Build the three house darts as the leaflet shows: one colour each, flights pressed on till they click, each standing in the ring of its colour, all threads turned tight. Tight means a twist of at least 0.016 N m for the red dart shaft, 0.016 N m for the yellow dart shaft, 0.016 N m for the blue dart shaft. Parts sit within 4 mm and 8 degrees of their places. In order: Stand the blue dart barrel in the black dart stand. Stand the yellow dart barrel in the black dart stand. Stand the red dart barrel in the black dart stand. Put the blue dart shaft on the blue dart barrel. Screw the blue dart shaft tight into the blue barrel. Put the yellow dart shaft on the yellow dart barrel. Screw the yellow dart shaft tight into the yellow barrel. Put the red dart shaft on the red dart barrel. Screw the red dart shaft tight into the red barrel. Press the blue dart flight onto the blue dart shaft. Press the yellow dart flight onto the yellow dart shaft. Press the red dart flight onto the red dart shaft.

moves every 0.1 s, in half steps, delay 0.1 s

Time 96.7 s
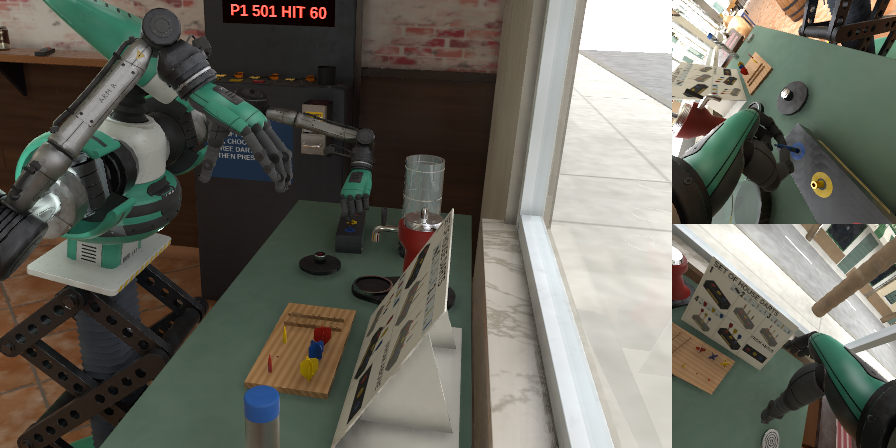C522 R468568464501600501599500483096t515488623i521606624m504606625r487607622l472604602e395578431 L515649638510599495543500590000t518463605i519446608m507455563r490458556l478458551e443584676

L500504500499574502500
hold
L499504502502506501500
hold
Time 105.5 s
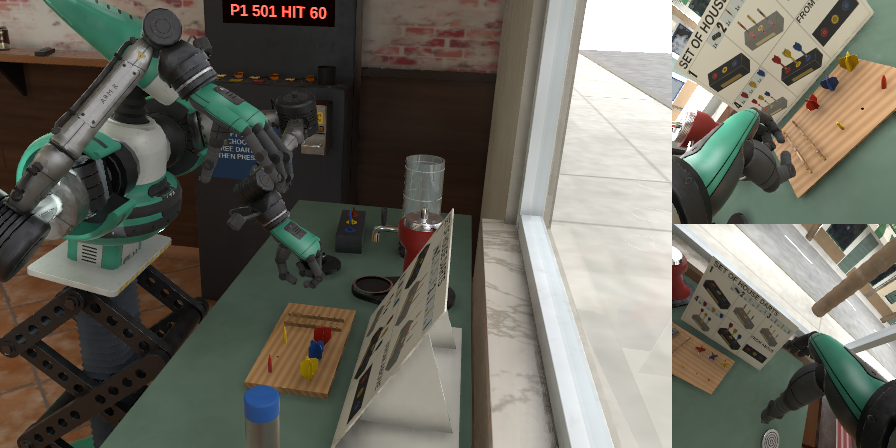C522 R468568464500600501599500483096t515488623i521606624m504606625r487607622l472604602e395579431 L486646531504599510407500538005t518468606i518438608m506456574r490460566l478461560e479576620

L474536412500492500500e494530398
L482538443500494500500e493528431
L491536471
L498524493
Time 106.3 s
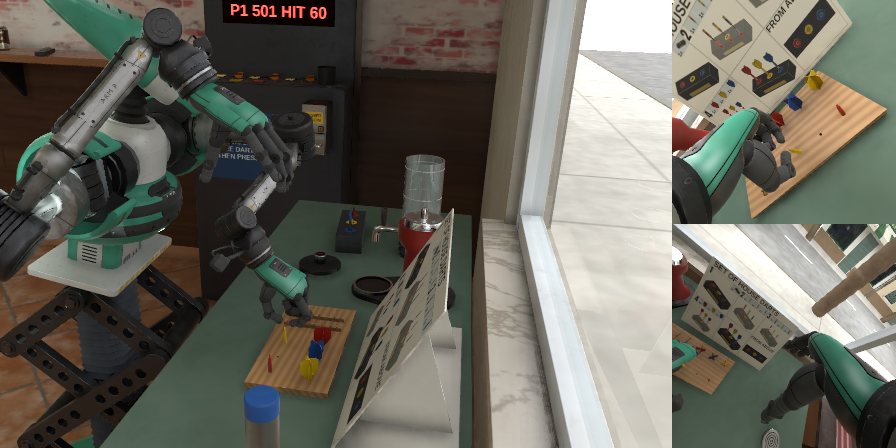C522 R468568464500600501599500483096t515488623i521606624m504606625r487607622l472604602e395578431 L482657514503599510405500532005t518468606i518438608m506456574r490460566l478461560e478584596

L497516501
L497528501
L500532500
L500528500
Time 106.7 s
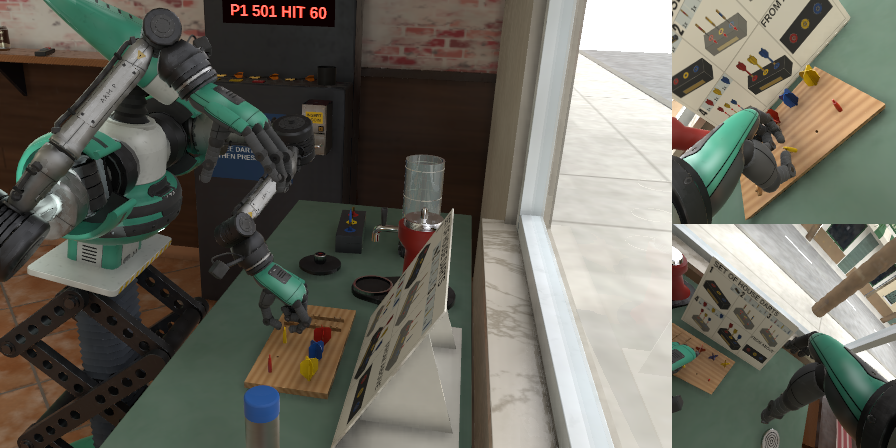C522 R468568464500600501599500483096t515488623i521606624m504606625r487607622l472604602e395578431 L481661514503599510405500532005t518468606i518438608m506456574r490460566l478461560e478586596

L500518500
L500508500
hold
hold
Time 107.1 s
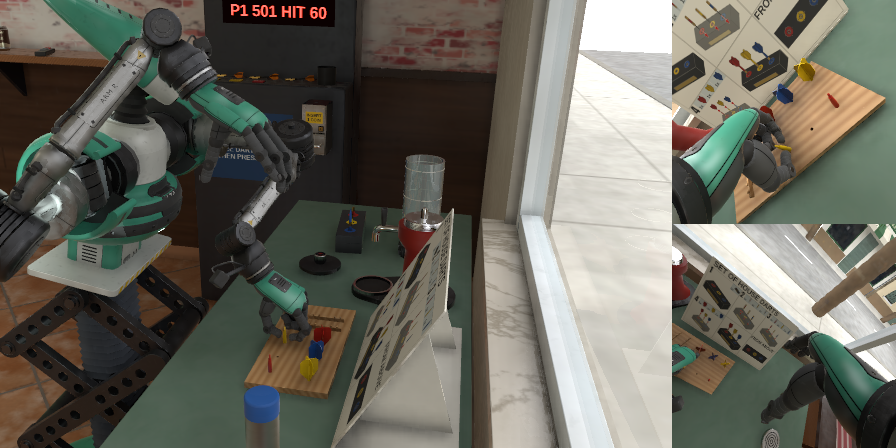C522 R468568464501600501599500483096t515488623i521606624m504606625r487607622l472604602e395578431 L481665514503599510405500532005t518468606i518438608m506456574r490460566l478461560e478589595

Lt499498501i500503500
Lt499495501i500505500
hold
Lt500497500i501505500
Li500505500
Lt500503499i500501499
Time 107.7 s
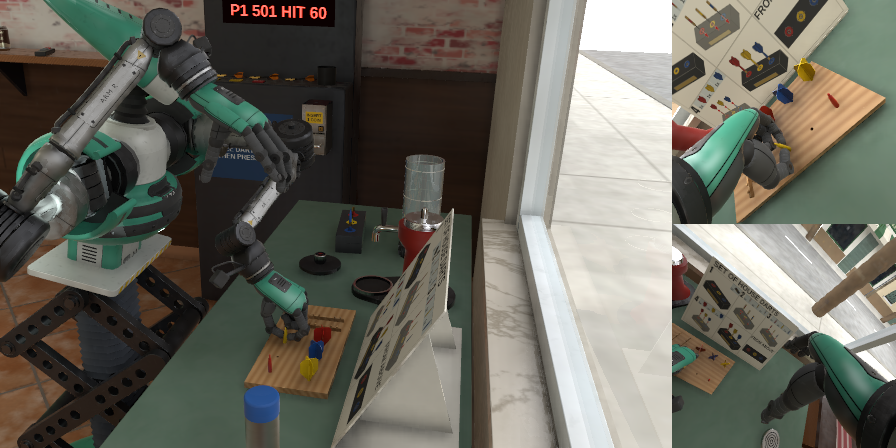C522 R468568464500600501599500483096t515488623i521606624m504606625r487607622l472604602e395578431 L481665514503599510405500532000t517463607i518443608m506456574r490460566l478461560e478589595

Lt500501498i500502498m500500499l501500499
Lt501498497i501502497m500500497r500500497l501500497
Li501503498
L500488500m500500497r500500497l501500497
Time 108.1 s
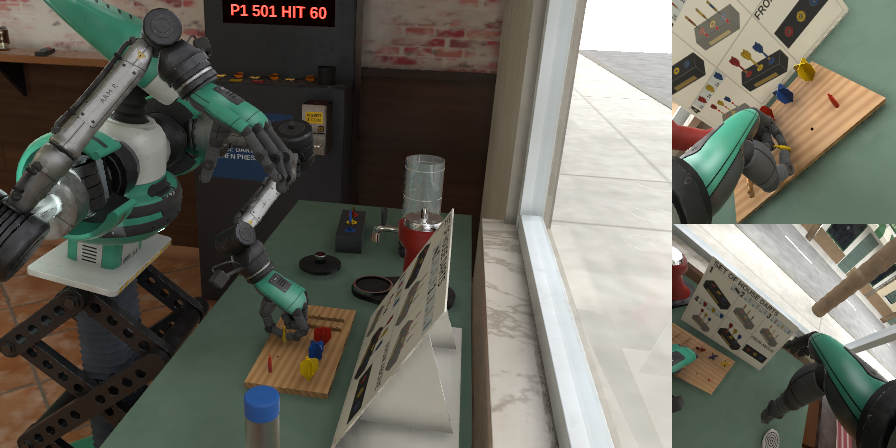C522 R468568464500600501599500483096t515488623i521606624m504606625r487607622l472604602e395578431 L481665514503599510405500532000t517465605i519445607m506456573r490460565l479461559e478589595

L499474502t500498500i500503500m500500497r500500497l501500497e501482503
L503460514499496497500m500500497e503472514
L507450532501490498500m500500497r500500497l500499498e505470527
L514444562500480500500t500496499i500503499m500500497r500499498e507468551
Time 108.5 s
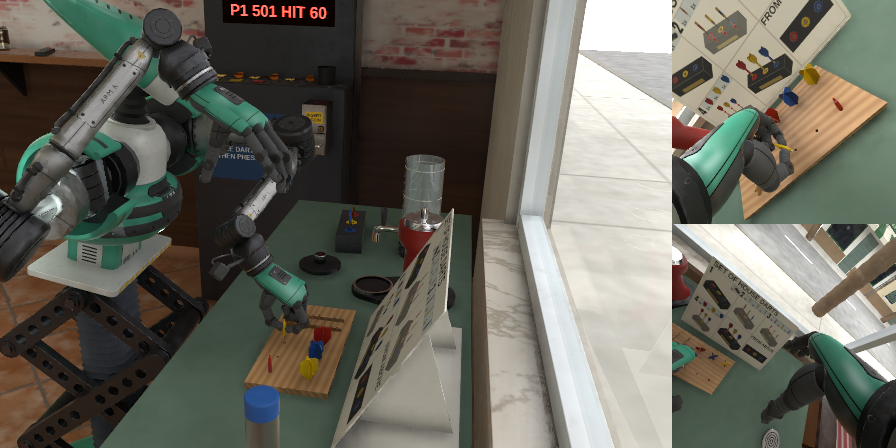C522 R468568463500600501599500483096t515488623i521606624m504606625r487607622l472604602e395579431 L482660515504599510405501531000t518464606i519446607m506456569r490460561l479461555e478585597

L520442590500470500500m500500497r500499498l500499499e507466575
L525446607502466501500i501504498l500499499e503470586
L526452616503464499500e497474590
L527458618503462499500m500499499r499499499l500499499e490474592
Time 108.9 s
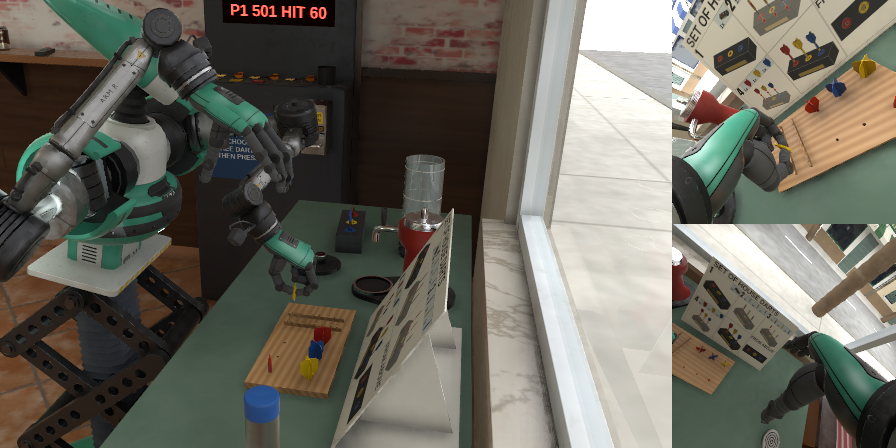C522 R468568464501600501599500483096t515488623i521606624m504606625r487607622l472604602e395578431 L486647533502600510401501512000t517464606i519446608m507456565r490460559l479460553e479578612

L527464618502462501500
L529466621502462501500
L528470623503460499500r500499499e470490595
L528472623503460499500e462488586
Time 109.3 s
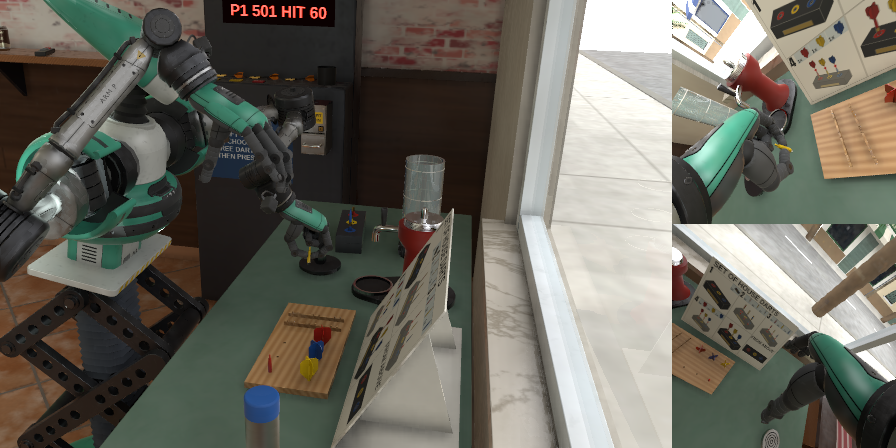C522 R468568463501600501599500483096t515488623i521606624m504606625r487607622l472604602e395578431 L491639558500600510401501484000t517464606i519446608m507455564r490459558l478459552e476575633

L528474623504460499500e457494591
L528478623504460499500e452504587
L530480623503460499500e445504580
L529482625503460499500e441506574
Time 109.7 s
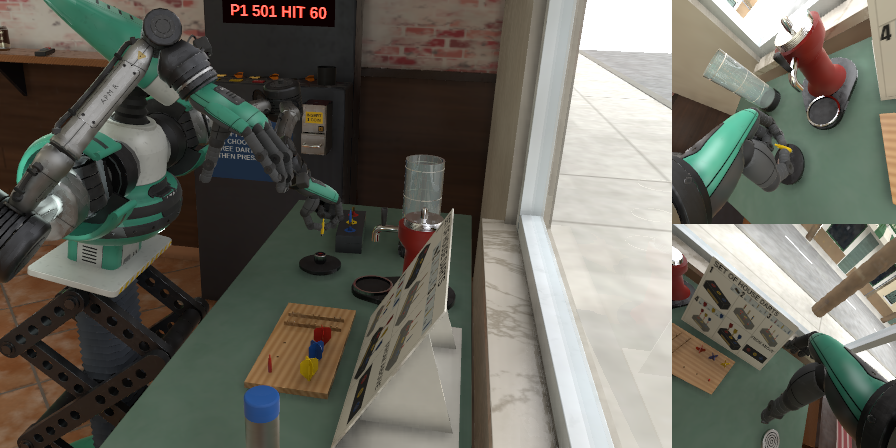C522 R468568464501600501599500483096t515488623i521606624m504606625r487607622l472604602e395579431 L497633585498599510410502456000t517464606i519446608m507455564r490458557l478459552e467574653

L529486625502460501500e439510569
L529490625503460499500
L529494625503460499500
L527502625503460499500
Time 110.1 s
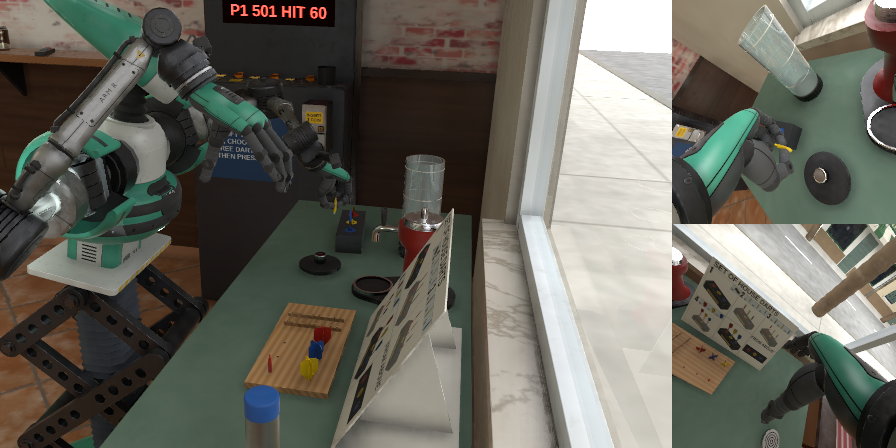C522 R468568464501600501599500483096t515488623i521606624m504606625r487607622l472604602e395578431 L503630608495600509425502434000t517464606i519446608m507455564r490458557l478459552e453576668

L529506625503460499500
L528516623503460499500
L526528618503462499500
L522548599503470499500
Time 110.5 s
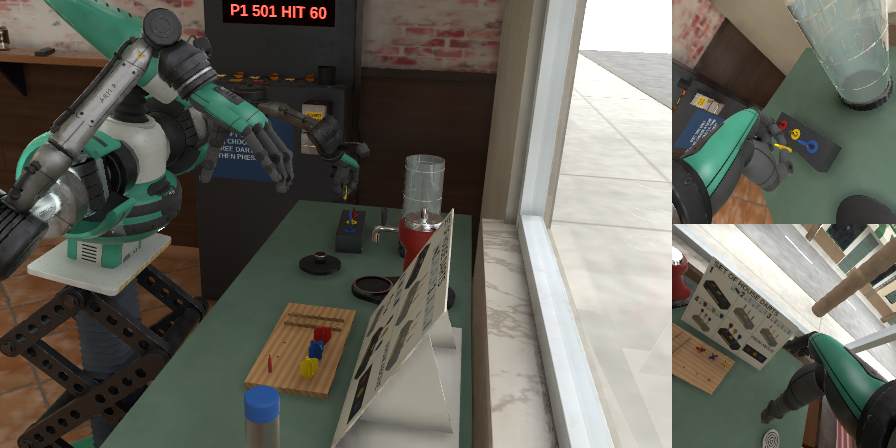C522 R468568464501600501599500483096t515488623i521606624m504606625r487607622l472604602e395578431 L510632639493600507451503413000t517464606i519446608m507455564r490458557l478459552e443581676

L516560574503478499500
L508558541503486499500
L503546514
L501524503
